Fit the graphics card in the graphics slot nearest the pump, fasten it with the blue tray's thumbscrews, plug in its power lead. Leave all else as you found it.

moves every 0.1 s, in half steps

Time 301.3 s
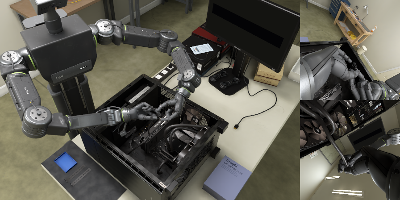C547 R503707424581472449556515581002t512529606i520540605m506546607r492537547l482535542e393681399 L507703422408531476467468589018t513482604i512439605m505464562r492466555l482467550e517685526

L484504499
hold
hold
hold
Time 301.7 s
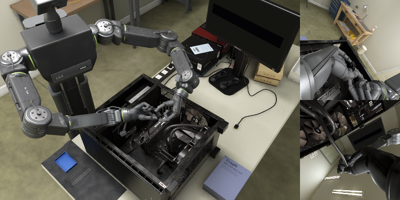C547 R503708424581472449556515581002t512529606i520540605m506546607r492537547l482535542e393681399 L505704422408531476467468589018t513482604i512439605m505464562r492466555l482467550e517685526

hold
Lt499496500i500505500
hold
Li500505500
Lt500497500i501505500
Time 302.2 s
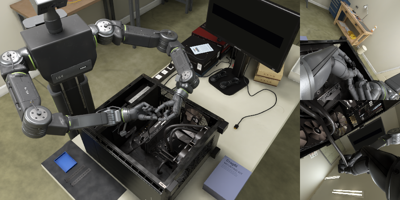C547 R503708424581472449556515581002t512529606i520540605m506546607r492537547l482535542e393681399 L505704422408531476467468589012t512479604i512444605m506464562r492466555l482467550e517685526

Lt500497500i501505500
Lt500497500i500505500
Lt500497500i500505500
Lt500497501i500500499
Lt500495499i501507498
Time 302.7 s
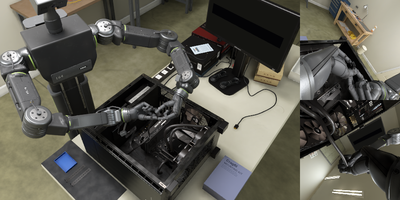C547 R503708424581472449556515581002t512529606i520540605m506546607r492537547l482535542e393681399 L505704422408531476467468589008t513476605i513448606m505464562r492466555l482467550e517685526

Lt502483494i504519492m500500498r500500498l500500498
Lt503472487i506529485m500500497
Lt504471486i505530483r500500497
Lt504470486m500500497l501500498
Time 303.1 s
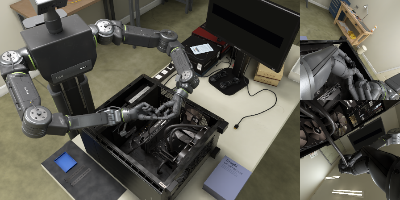C547 R503707424581472449556515581002t512529606i520540605m506547607r492537547l482535542e393681399 L505704422408530476467468589005t512474604i514450605m506464560r492466553l482467548e517685526

Li505529484r500500498
Lm500500497r500500498l501499498
Lr500500498l500500498
hold
Lm500500497r500500498l500500498
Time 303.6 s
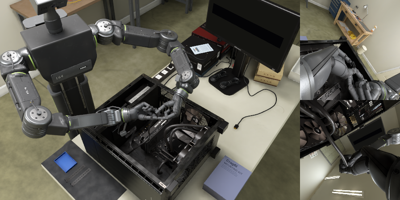C547 R503708424582472449556515581002t512529606i520540605m506547607r492537547l482535542e393681399 L505704422408531476467468589005t512474604i514450605m506464556r492466550l482467545e517685526

hold
Rt501510497i500501500m499496497r500499502l500500501
Rt501499498i501511501m500506498r500497504l501499504 Lt505471486m500499499r500499499l500499499
Rt500491499i500514500m500512498r500499505l501497505
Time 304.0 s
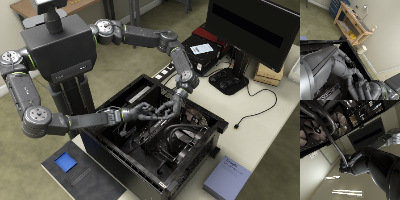C547 R503707424581472449556515581004t513529605i520543606m505549606r492535549l482534544e393681399 L505704422408531476467468589005t512474604i514450605m506463554r492466549l482466543e517685526

R496498501t500489499i501517500m500512499r500499506l501498506
Rt499490499i500512500
Rt500496500m500503500r500499503 Lt506471486m500499499r500499499l500499500
Rt500499500i499502500
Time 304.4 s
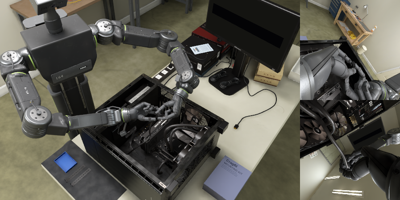C547 R503707424582472449556515581029t512518604i521559606m505560605r492534555l482532550e393681399 L505704422408531476467468589005t512474604i514450605m506462553r492465548l482465543e517685526

Rt500501500m500499500
hold
Rt500501500
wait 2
R496498501
R493500503
R487500505
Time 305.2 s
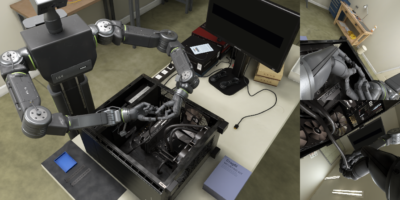C547 R502708424582472449556515581028t513519604i520560606m505559605r492534555l482532550e393681398 L505704422408531476467468589006t512474604i514450605m506462552r492465547l482465543e517685526

R480500510500498500500
R471496511500496502500 L496498499504500503500
R465490511501494504500 L496498499507500505500
R462482507503492507500 L494498499516496509500
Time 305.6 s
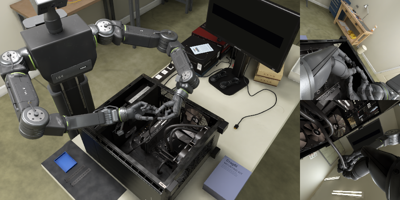C547 R499707425583473450554516582028t513519604i520560606m505559605r492534555l482532550e390680397 L505704422407530477467467588006t512474604i514450605m506462552r492465547l482465543e517685526

R461476502505490507500 L494500499524494515500
R465478501505490507500 L494500499531492518500
R473480501503492505500 L496502497536490522500
R484488501 L498502498540488522500
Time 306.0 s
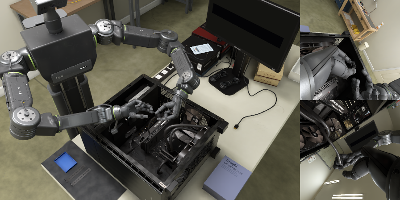C547 R494704425586478454550516585028t513519604i520560606m505559605r492534555l482532550e385676394 L504705422406524477468450581006t512474604i514450605m506462552r492465547l482465543e518684524

L500500498542488523500
L502500500543486521500
L504500501541484518500
L504498501541484518500
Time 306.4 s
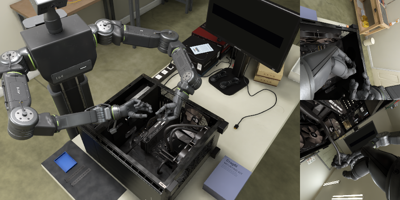C547 R493704425587478455549516586028t513519604i520560606m505559605r492534555l482532550e384675393 L505705421405518475470429564005t512474604i514450605m506462552r492465547l482465543e518681521

L505498503542482516500
L507498504540482514500t508471486r499499499
L509498504538482512500e504476480
L507498504531486510500e501482484
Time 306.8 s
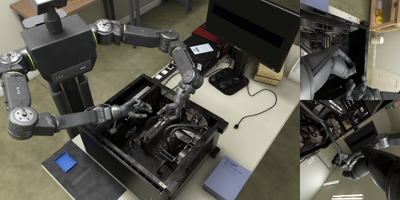C547 R493704425587478455549516586028t513519604i520560606m505559605r492534555l482532550e384675393 L507705421406516469472414543006t512474604i514450605m506462552r491464547l482465543e518679518

L505496503523488507500
L502496502
hold
hold
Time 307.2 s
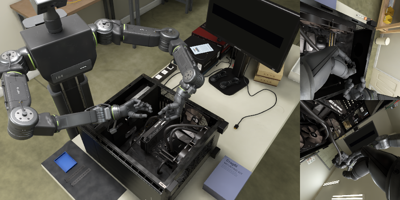C547 R493704426587478455549516586028t513519604i520560606m505559605r492534555l482532550e384675393 L508705421407516466472410533006t513474604i514450605m506462552r491464547l482465543e519677518

hold
R502500500496502497500t500502500i500497500m500497500
R510502500493502493500t500503500m500498500
R520508500485504485500t501510498i500494498m500495498r500500499l500501499
R531512498480504478500t500501500i500499500m500499500r500500501l500501500e535536521
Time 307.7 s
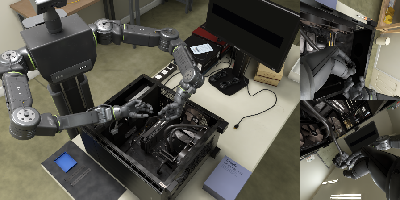C547 R495704425585474455550517585020t513523604i520556605m505556605r492534555l482533549e386677394 L508705421407516466472410533006t513474604i514450605m506462552r491464547l482465543e519677517

R535512497478504475500r500500501l500500501
R536510495482504478500t499497501
R530506492487504485500
R527502489
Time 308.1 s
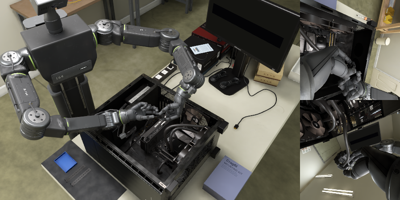C547 R501706424580459457554520582022t512522604i520556606m505556605r492533556l482533550e391683398 L508705421407516466472410533006t513474604i514450605m506462552r491464547l482465543e519677517

R521500488
R519498487
R515498489
R509498494
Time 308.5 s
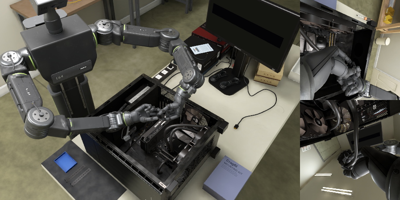C547 R504706422579457457555520581022t512522604i520556606m505556605r492533556l482533550e394683400 L508705421407516466472410533006t513474604i514450605m506462552r491464547l482465543e519677518

R503498496
hold
R498498500
hold
hold
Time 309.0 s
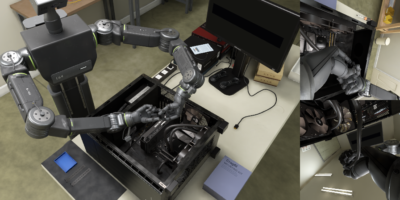C547 R505706422579458457555520581022t512522604i520556606m505556605r492533556l482533550e394684400 L508705421407516466472410533006t513474604i514450605m506462552r491464547l482465543e519677518

hold
Rt500506500i500494500m500495500
Lt508470485i505529485
Rt500505500i500494500m500495500
Rt500505500i500494500m500495500
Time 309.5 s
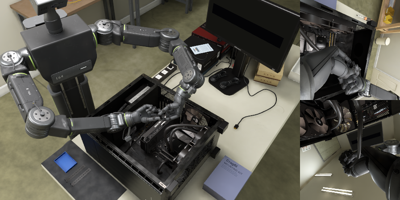C547 R505706422579458457555520581011t513528605i520550606m505551606r492533556l482533550e394684400 L508705421407516466472410533005t514473604i514449606m506462552r491464547l482465543e519677518

Ri500494500m500494500
Rt500499500i500493500m500500499
Rt500506498i499496498m500497498 Lt507472486i506530483
Rt501514495i498493497m499494497r500500498l500500498
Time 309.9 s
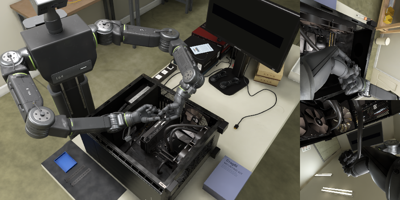C547 R505706422579458457555520581008t513528605i520547606m505550605r492533556l482533550e394684400 L508705421407516466472410533005t514473604i513449605m506462552r491464547l482465543e519677517

Rt502522492i497490495m499490496
Rt502522491i497489495m499490496r500500497l501500498 Li506529484
Ri497488495l501500498
Rt502514495i499491497m500494498r500500498
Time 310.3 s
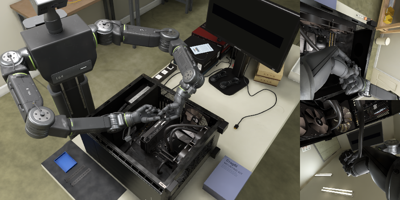C547 R505706422579458457555520581005t512530604i519548606m504548605r492533553l483533547e394684400 L508705421407516466472410533005t514473604i513449605m506462552r491464547l482465543e519677518

Ri499490496r500500498l500500498
Rr500500498l500500498
Rt501514495m500494497r500500498
Rt501515495r500500498l500501498
Lt504478492i504523490
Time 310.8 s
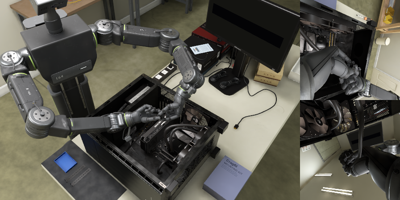C547 R505706422579457457555520581005t513530604i520547606m505548605r492533550l482533545e394684400 L508705421407516466472410533005t514473604i513449605m506462552r491464547l482465543e519677517

Lt501492498i501508498
Ri498491497r500501498l500501499 Lt500501500i499500500
Li499499500
Lt502502499i500499499
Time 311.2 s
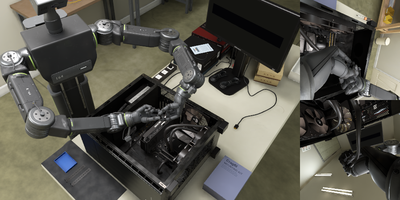C547 R505706422579458457555520581005t512530604i520547606m505548605r492534548l482534543e394684400 L508705421407516466472410533009t513475604i513446606m506462552r491464547l482465543e519677517

Li500499499
Ri498491496r499501499l500501499 Lt501505500i500495499m500500501r500501501l500500501
Lt499507501i500492500m500503503l500500502
Lt498505501i500494500m500501505r500502505l500501503
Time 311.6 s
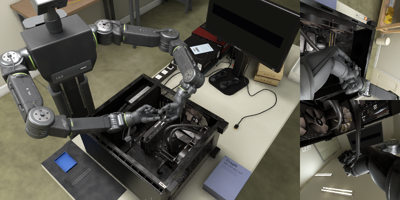C547 R505706422579457457555520581005t512530605i520547606m505548605r491535547l482535543e394684400 L508705421407516466472410533017t514481604i513440605m506464555r491465548l481465544e519677517

Li500498500m500500506r500501503l501502505
Lm500500505r500501506
Lm500500505l500500502
Ll500500501
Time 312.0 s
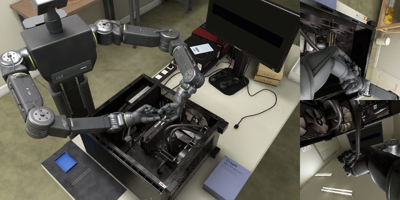C547 R505706422579457457555520581005t512530605i520547606m505548605r491535547l482535543e394684400 L508705421407516466472410533018t513482604i513439605m506463561r491466554l482466549e519677517

Ll500500501
Lr500500501
L498498502
L502498502
L507496505
L513494509
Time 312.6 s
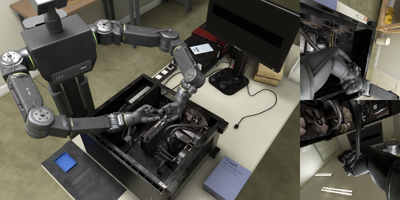C547 R505706422579457457555520581005t512530605i520547606m505548605r491535547l482535543e394684400 L509705422407516466472410533018t513482604i513439605m506463562r491466555l482467550e519677517

L518492512502500502500
L524490513
L528488514
Rt502515494m500495498r500501500 L529488516
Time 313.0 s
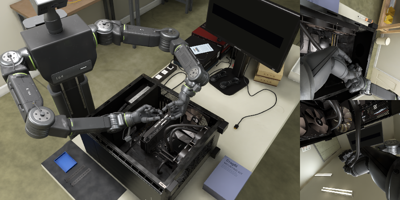C547 R505706422579457457555520581005t512530604i520547606m505548605r491535547l482535543e394684400 L513703424407515466473409532018t513482604i513439605m506463562r491466555l482467550e519677518

L526488513
L518490512
L509492508
hold
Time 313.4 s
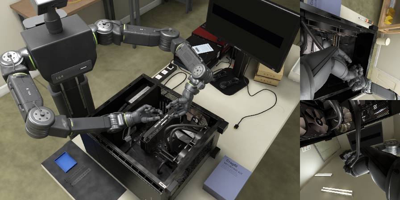C547 R505706422579457457555520581005t512530604i520547606m505549605r491536547l482536543e394684400 L517702425407515466473409532018t513482604i513439605m506463562r491466555l482467550e519676518

hold
L498498502
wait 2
L509494506500500498500
L520492514501498496500e502484500
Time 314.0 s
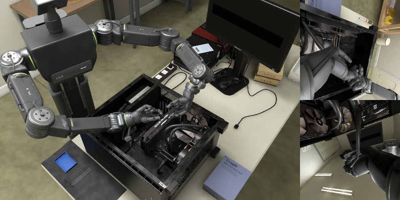C547 R505706422579457457555520581005t512530604i520547606m505549605r491536547l482536543e394684400 L518702426407516466473409532018t513482604i513439605m506463562r491466555l482467550e519676518

R498496502506500499500 L531490529504494493500e503472517
R498494500512502500500 L532492543509490487500
R496494499522504502500 L521500559514482482500
R496492497532506502500 L503514574516474479500
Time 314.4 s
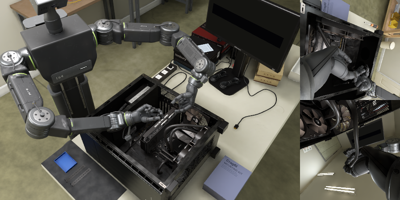C547 R505706421579461453556514582005t512530604i520547606m505549605r491536547l482536543e394684400 L523702433411524461465410525018t513482604i513439605m506463562r491466555l482467550e519672523

R496492497540506504500 L480528588516468479500
R496492499546508503500e500510502 L460538598515466485500
R496494499548508504500 L440542596509466494500
R496496499548508504500 L429542590504468501500
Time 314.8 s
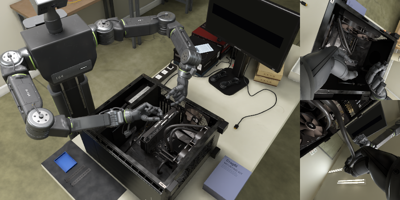C547 R505705420577477441559495580005t512530604i520547605m505548605r491536547l482536543e393686400 L517708447423534447454412511018t513482604i513439605m506463562r491466555l482467550e516670543

R496498499548508506500 L433534570501476506500
R494498499548510506500 L445524548499484506500
R494500499548510506500 L464512525499492506500
R494504501548510506500
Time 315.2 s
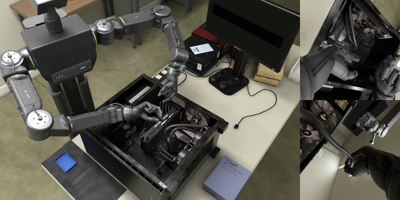C547 R505706420575496433564476573005t512529604i520546605m505548605r491536547l482536543e392688400 L509712455427532439456411507018t513482604i513439605m506463562r491466555l482467550e511669556

R493506503548510506500e501510504
R491506504548510506500
R491508502548510506500t504516495i498491497
R490508500548512506500
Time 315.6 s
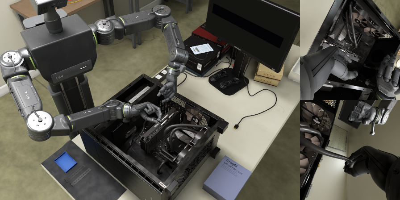C547 R504708420571517431569460561005t512529604i521546605m505548605r491536547l482536543e392690401 L509712455427531439456410507018t513482604i513439605m506463562r491466555l482467550e511669556

R491508496547514507500
R489510492547516507500t502516494i498492497m500493497
R489512492547516507500e503508505
R487512491545516507500e502504502
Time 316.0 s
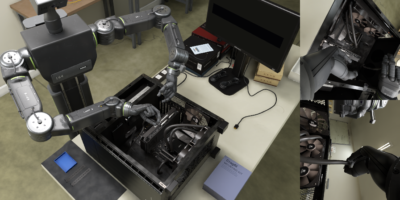C547 R502711419564538433575449542005t512528605i521545605m505548604r491536547l482536543e392693402 L509712455427531439456410507018t513482604i513439605m506463562r491466555l482467550e511669556

R487512493545518507500
R487514495545518507500
R484516497545518509500
R484516501545518509500
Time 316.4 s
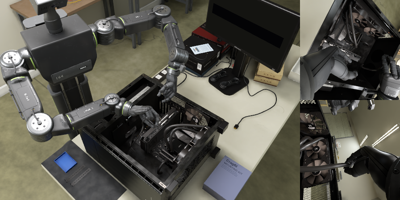C547 R500715418555557439580444521005t511528605i521545605m505548604r491536547l482536543e391694402 L509712455427531439456410507018t513482604i513439605m506463562r491466555l482467550e511669556

R481516502545520509500
R481516504545520509500
R480518506545520511500e505508507
R480518506543520511500e505508507
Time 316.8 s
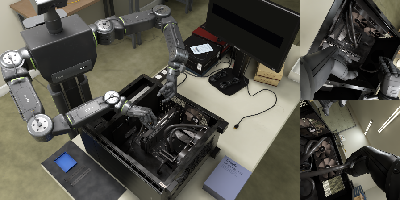C547 R497718419545574450584447498005t511528605i521545605m505548604r491536547l482536543e391697403 L509712455427531439456410507018t513482604i513439605m506463562r491466555l482467550e511669556

R481518504543522511500e507508507
R482520500541524510500e506512509
R482520496540526512500
R483522494538528512500
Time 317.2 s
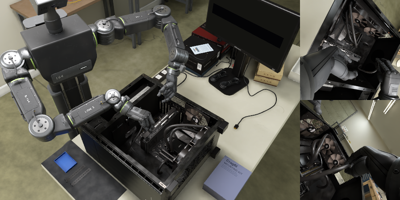C547 R494722419535586463586455475005t511528605i521545605m505548604r491536547l482536543e392698404 L509712455427531439456410507018t513482604i513439605m506463562r491466555l482467550e511669556

R483522494538528512500
R483522494538530512500t503518494
R482520496538530514500t503517494
R482520500538530514500t503518494e513496507
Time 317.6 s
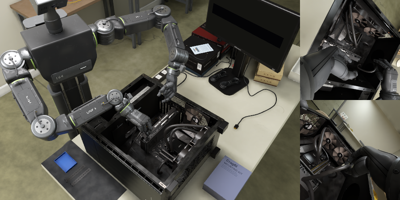C547 R492726419523595478582469452005t511528605i521545605m505548604r491536547l482536543e393701407 L509712455427531439456410507018t513482604i513439605m506463562r491466555l482467550e511669556

R481520504538530514500t503517494e514484501
R478518506536530513500e515476497
R478518508536528513500e511474494
R478520508534526513500e512466490
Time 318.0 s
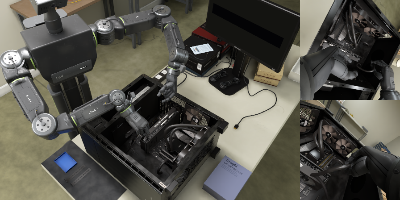C547 R488730420514599495575486435005t511528605i521545605m505548604r491536547l482536543e395699406 L509712455427531439456410507018t513482604i513439605m506463562r491466555l482467550e511668556

R480530506529522510500e506470489
R481542502521518508500e504474491
R484556497513512505500e500478490
R487564493507506504500e498478489
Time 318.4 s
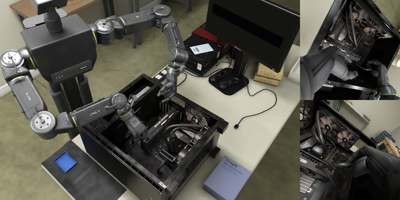C547 R486738421510599505568497427005t511528605i521545605m505548604r491536547l482536543e395694404 L509712455427531439456410507018t513482604i513439605m506463562r491466555l482467550e511668556

R487558493e497490493
R491544494
R493524496
hold
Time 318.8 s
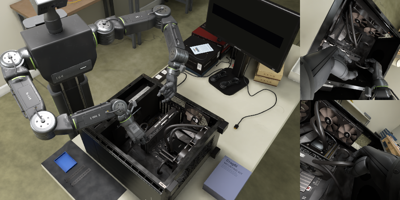C547 R485745420509599506568498427005t510528605i521545605m505548605r491536547l482536543e395693404 L509712455427531439456410507018t513482604i513439605m506463562r491466555l482467550e511669556

hold
R498500502
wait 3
R501498504502500500500
R506498509505500503500
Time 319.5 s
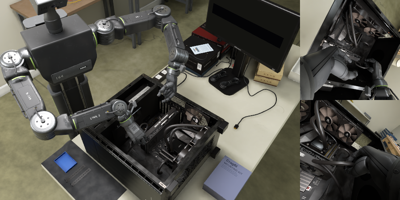C547 R485745420509599506568499427005t510528605i521545605m505548605r491536547l482536543e395694404 L509712455427531439456410507018t513482604i513439605m506463562r491466555l482467550e511669556

R513500517509500506500
R520502522513500509500
R525504526516502511500
R527506528518502512500
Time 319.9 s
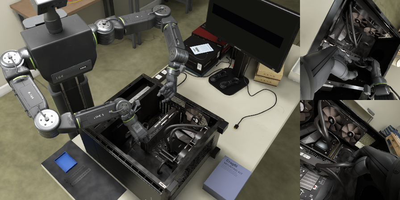C547 R488746423505599513568506427005t510528604i521544605m505548605r491536547l482536543e398694407 L509712455427531439456410507018t513482604i513439605m506463562r491466555l482467550e511669556

R524506523514500511500
R517508516511500508500
R509506506
L496498501
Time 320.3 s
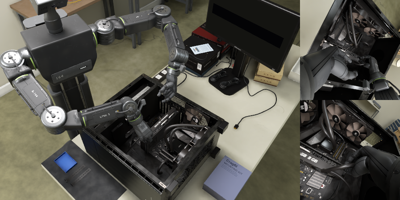C547 R491747426499598520567515427005t510528604i521544605m506548605r491536547l482536543e403694411 L509712455427531439456410507018t513482604i513439605m506463562r491466555l482467550e511669556

R498502500
R498500500
hold
hold
hold
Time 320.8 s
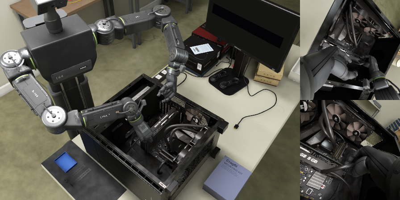C547 R492748426499598520567515427005t510528604i521544605m506548605r491536547l482536543e403694411 L509712455427531439456410507018t513482604i513439605m506463562r491466555l482467550e511669556

R498498502
R499500504
R499500504500502500500
R501502506
R501502506500504500500
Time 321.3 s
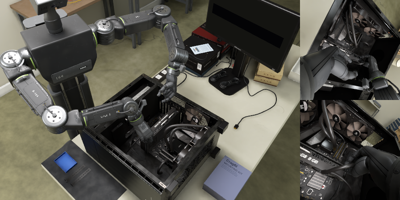C547 R492748426499598520566515427005t510528604i521544605m506548605r491536547l482536543e404694411 L509712455427531439456410507018t513482604i513439605m506463562r491466555l482467550e511669556

R501504506
R499504504
R499506504
Rt504518494
